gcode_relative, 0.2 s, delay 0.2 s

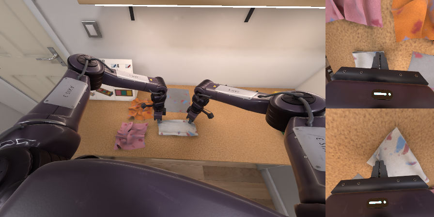R 520 -68 23, -12 6 -99, -91 40 13, 2. L 468 137 23, -17 -4 -98, 96 20 -17, 2. Base. Camera 128 19 667, 57 15 -81, 26 -97 0

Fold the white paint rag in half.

T1 G91 G1 X0.3 Y0.3 Z0.0 A0.0 B0.0 C0.0 S16.8
T2 G91 G1 X0.4 Y0.0 Z0.6 A0.0 B0.0 C0.0 S16.8
